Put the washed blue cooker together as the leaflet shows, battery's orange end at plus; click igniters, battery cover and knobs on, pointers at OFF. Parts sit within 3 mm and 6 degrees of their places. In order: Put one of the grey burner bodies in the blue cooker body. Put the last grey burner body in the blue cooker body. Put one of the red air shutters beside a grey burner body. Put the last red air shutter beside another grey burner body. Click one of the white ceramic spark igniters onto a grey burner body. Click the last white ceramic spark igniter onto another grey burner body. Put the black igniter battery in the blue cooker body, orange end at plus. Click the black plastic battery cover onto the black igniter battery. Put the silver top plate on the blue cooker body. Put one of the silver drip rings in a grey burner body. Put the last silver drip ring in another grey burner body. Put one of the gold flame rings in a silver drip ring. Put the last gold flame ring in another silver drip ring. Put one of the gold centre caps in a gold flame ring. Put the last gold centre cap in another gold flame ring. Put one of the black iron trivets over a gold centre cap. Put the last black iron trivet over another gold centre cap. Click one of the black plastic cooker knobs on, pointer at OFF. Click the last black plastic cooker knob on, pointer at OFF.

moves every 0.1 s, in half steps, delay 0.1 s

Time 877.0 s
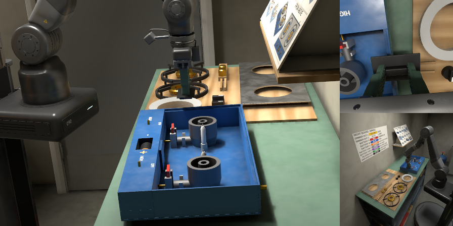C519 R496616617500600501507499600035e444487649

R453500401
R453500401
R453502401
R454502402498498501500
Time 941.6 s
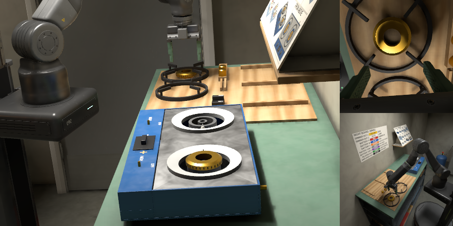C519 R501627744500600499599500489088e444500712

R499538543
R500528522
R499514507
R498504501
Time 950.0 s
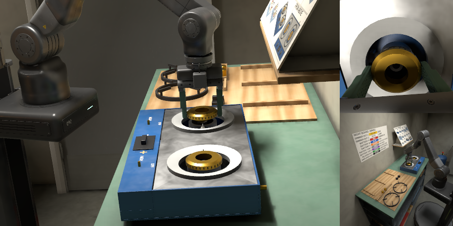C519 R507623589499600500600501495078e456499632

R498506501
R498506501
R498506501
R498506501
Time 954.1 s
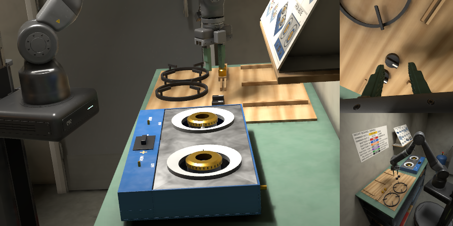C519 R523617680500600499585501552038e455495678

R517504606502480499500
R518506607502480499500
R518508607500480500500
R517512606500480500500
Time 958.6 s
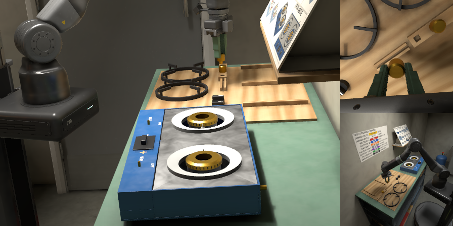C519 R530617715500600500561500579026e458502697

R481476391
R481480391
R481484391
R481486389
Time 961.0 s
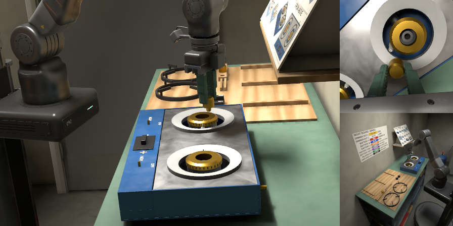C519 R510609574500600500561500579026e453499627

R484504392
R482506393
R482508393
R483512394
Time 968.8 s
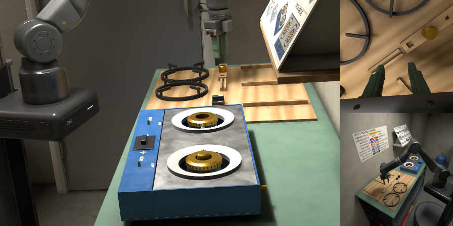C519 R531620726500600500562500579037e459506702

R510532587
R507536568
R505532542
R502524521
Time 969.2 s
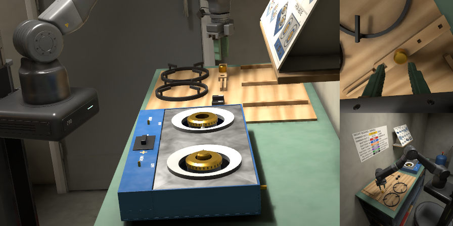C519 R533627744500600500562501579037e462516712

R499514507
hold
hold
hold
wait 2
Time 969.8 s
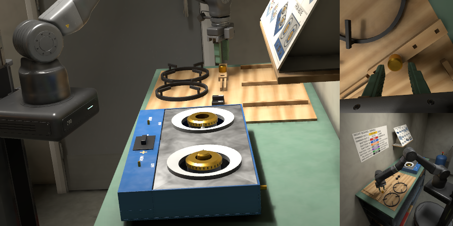C519 R534630745500600500562500579037e463519715

R497498495
hold
hold
hold
R497510499
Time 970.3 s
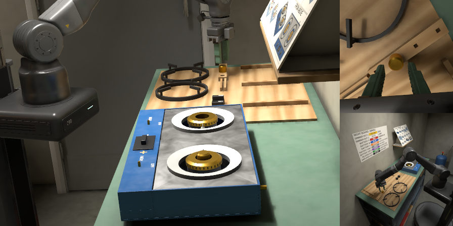C519 R534630745500600500562500579037e463518714

R496520497
R496526497500498500500
R497524499
R497516499
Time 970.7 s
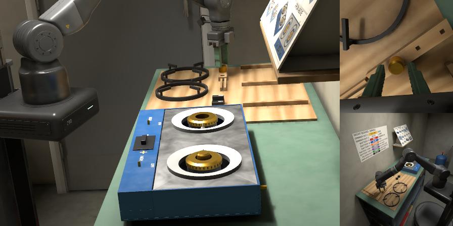C519 R533634745500600500561500579037e464520715

hold
hold
R497498499499500498462
hold
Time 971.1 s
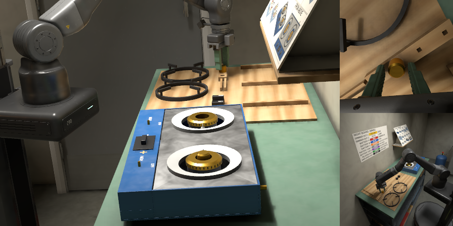C519 R533636745500600500561500579037e465521716

R498498501500500500500
hold
hold
hold
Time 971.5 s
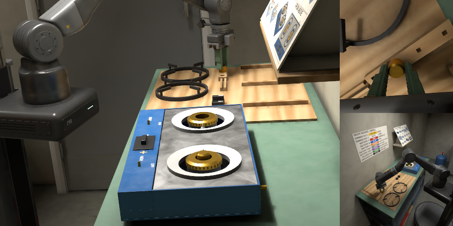C519 R533636745500600500561500579026e465521716

R497484499
R498470496
R496454491
R494444483
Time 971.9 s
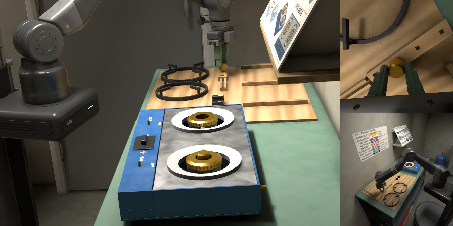C519 R533632745500600500561500579026e464520715

R491436464
R489434443
R485440420
R480450405
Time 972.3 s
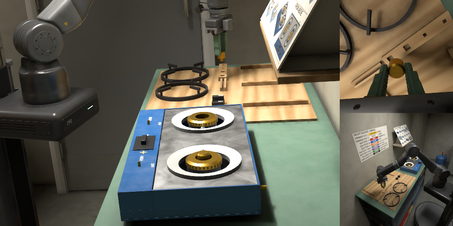C519 R532619736500600500561500579026e460511709

R478462397
R479470394
R480476392
R480480392
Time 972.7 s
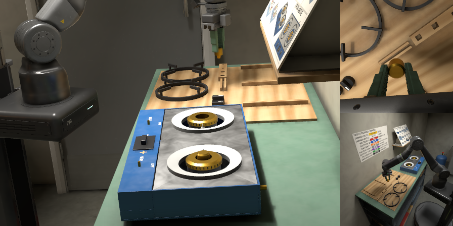C519 R528612714500600500561500579026e455500696

R477484391
R477488391
R479490390
R479492390
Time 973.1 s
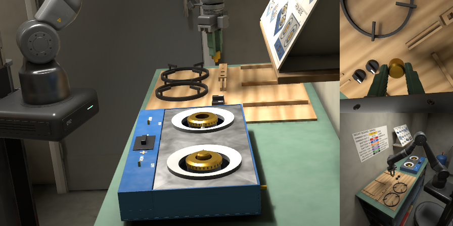C519 R524609691500600500561500579026e452493685

R479494390
R477496391
R477498391
R479498390
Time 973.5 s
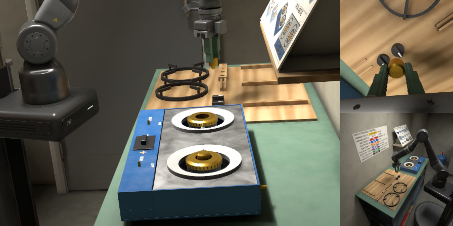C519 R520609667500600500561500579026e450490674

R479496390
R477498391
R477498391
R477498391
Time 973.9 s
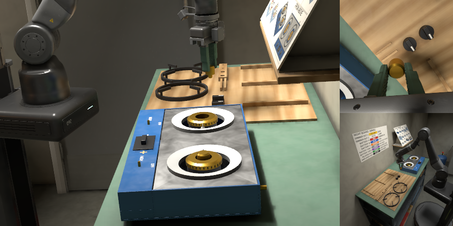C519 R516609644500600500561500579026e448489663

R480498392
R480500392
R479504390
R477506391
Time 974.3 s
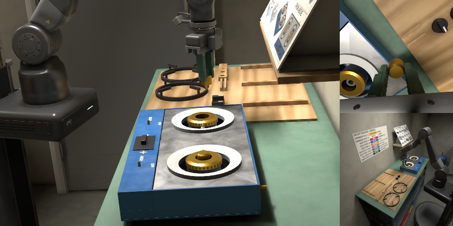C519 R512609621500600500561500579026e448489652

R478508393
R480512396497500499500
R481520409
R486524427
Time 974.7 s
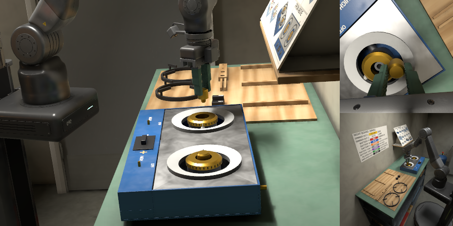C519 R508611598500600500561500579026e450492640

R490526453
R495522476
R496512491
hold
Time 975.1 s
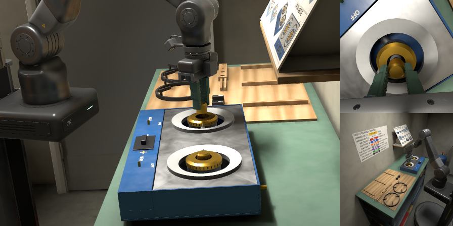C519 R506617589500600499561500579026e452496633

hold
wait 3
R499500503
R500500504
hold
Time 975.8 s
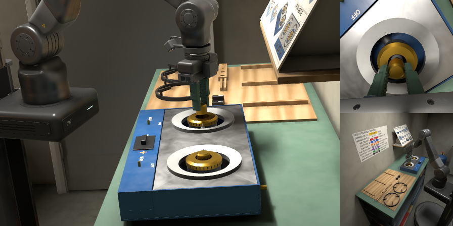C519 R506617589500600499561500579026e453496633

hold
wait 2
R498502501
R498506501
R498508501
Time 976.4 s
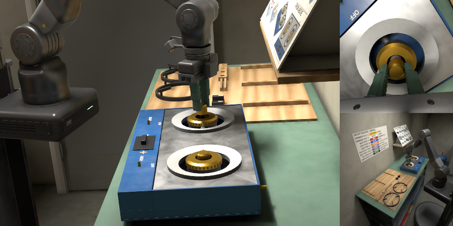C519 R506617589500600499561500579026e453497633

R498508501
R498508501
R498508501
R498508501
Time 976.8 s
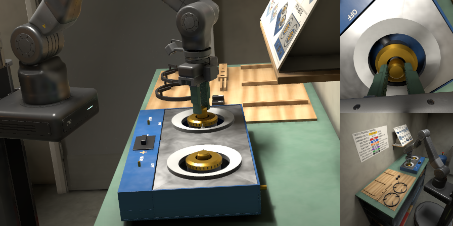C519 R506620589500600499561500579026e454498633

R498510501
R499510503
R499506503
R498502501
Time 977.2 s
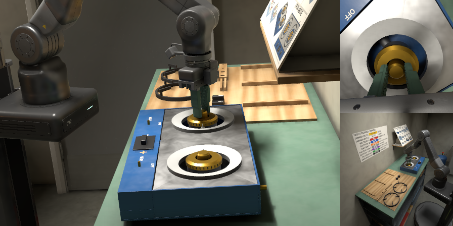C519 R506622589500600499561500579026e455499632

hold
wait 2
R498498501500500500511
hold
hold
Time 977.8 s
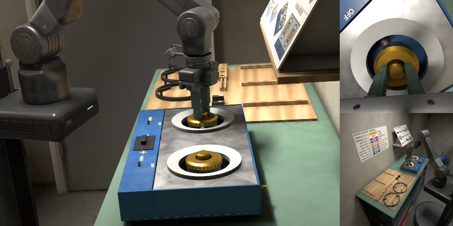C519 R506622589500600499561500579026e455499632

hold
hold
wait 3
R499486503
R499476503
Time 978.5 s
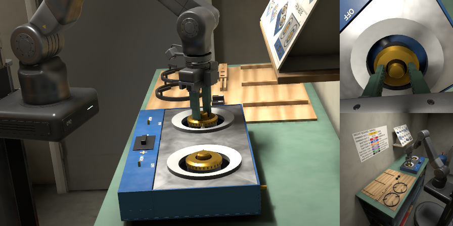C519 R506622589500600499561500579037e455499632

R498472514500502500500
R495474531500502500524
R492478560500502500500
R491484585500504500500
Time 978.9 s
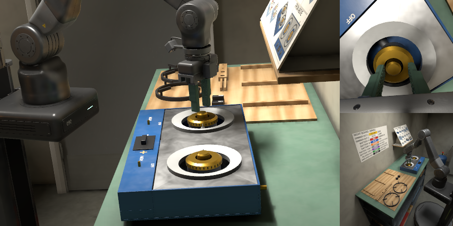C519 R506617592500600499562500579037e452496635

R489488604500506500500
R488490611500506500500
R487494614502506499500
R487496614502506499500
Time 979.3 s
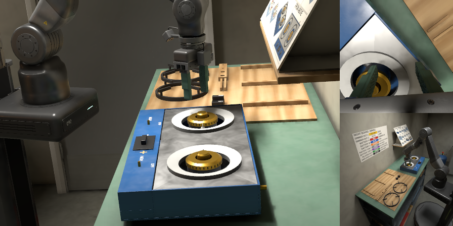C519 R504615612500600499565501576061e448490646

R487496614500506500500
R489496613500506500500
R487498614503506501500
R487500614503506501500
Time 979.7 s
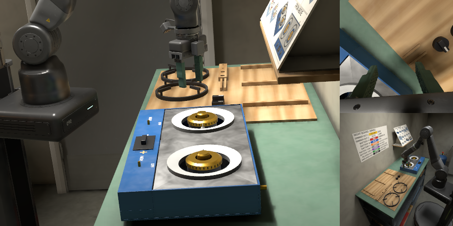C519 R502614636500600499568501573061e444486658

R489500613502506499500
R488502611502506499500
R486504612502506499500
R486508612502506499500
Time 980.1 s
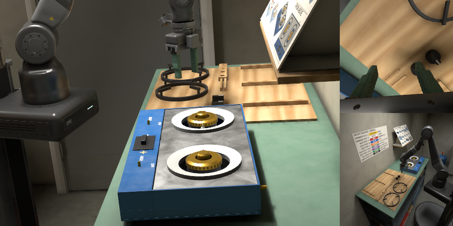C519 R499615660500600499571500570061e441484669

R489512613502506499500
R488516611503506501500
R489524608501506502500
R491534603500506500500
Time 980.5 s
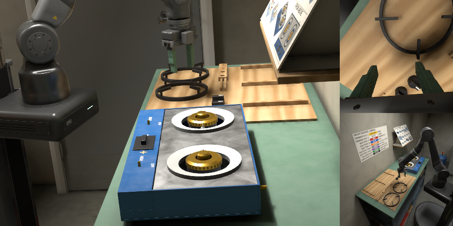C519 R497617684500600499575500567061e440485681

R493544584502506499500
R493550562
R495546536
R497534517
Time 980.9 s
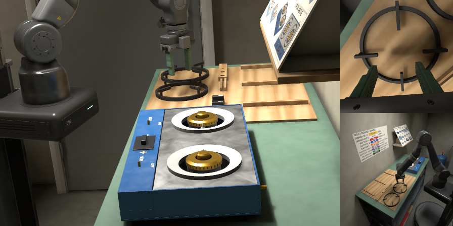C519 R495626703500600499577500564061e444491693

R499516503
hold
R499500498
hold
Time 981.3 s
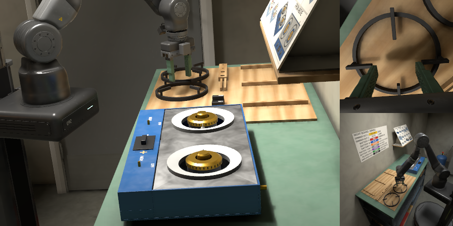C519 R495631705500600500577500564061e447493696

hold
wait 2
R498498496
hold
hold
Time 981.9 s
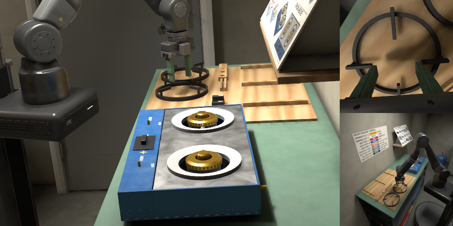C519 R495631705500600500577500564061e447493695

hold
R497504499500502500500
R498512501
R500524500
R500532500500502500500
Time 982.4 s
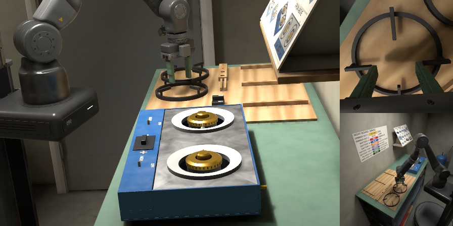C519 R495633705500600500578500563061e448494696

R499528498
R497518499500500500540
R497510499500500500540
R497504499500500500540
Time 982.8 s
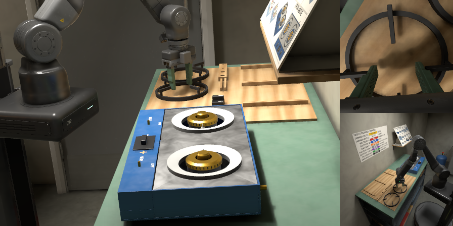C519 R495638705500600500578500563061e451498698

R499500498502500499540
R499500498502500499537
hold
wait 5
R499486498
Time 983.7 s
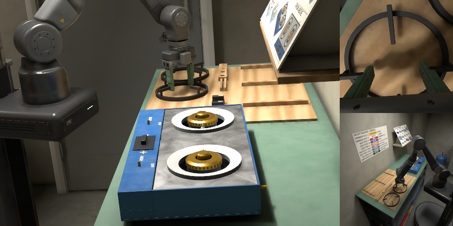C519 R495639705500600500578500562074e452498698

R498472496
R498446487
R499426476
R502418454
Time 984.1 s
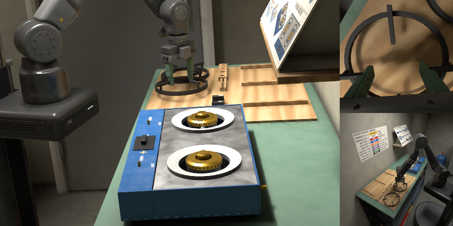C519 R495631703500600500578500562074e448495696

R501420435
R501432417500498500500
R503442407
R504454400
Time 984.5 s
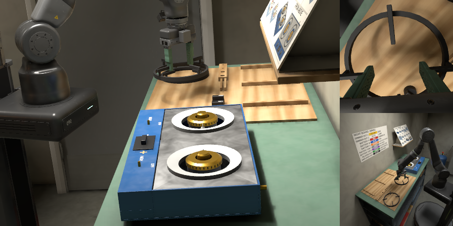C519 R495616689500600501578500563074e439486684

R504462395
R503468394
R505472393
R504478391497498499500
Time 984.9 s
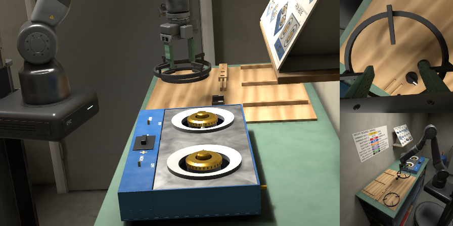C519 R497609667500600501577500563074e435482672

R503482389
R503486389
R503488389
R504490391
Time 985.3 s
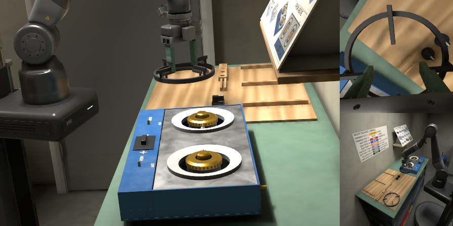C519 R498606643500600500577500564074e434481663

R503492389
R505494388498498501500
R505496388
R504498391
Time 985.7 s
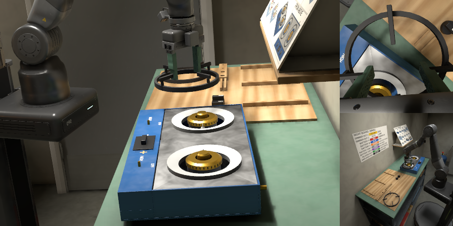C519 R499605620500600500576500565074e438483653

R504498391
R504496391
R503496389
R503498389
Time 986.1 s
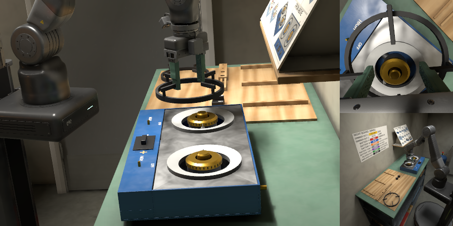C519 R500605597500600500576500565074e442487642

R504498391499498498500
R505498393
R504498391
R504500391498500501500
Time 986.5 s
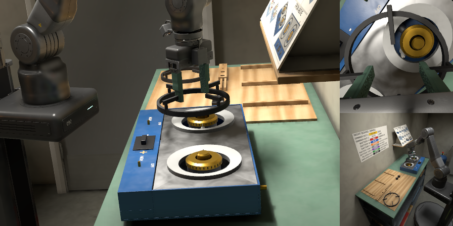C519 R501605573500600500576500566074e446493629

R503502394
R503504394
R503508394
R504516395
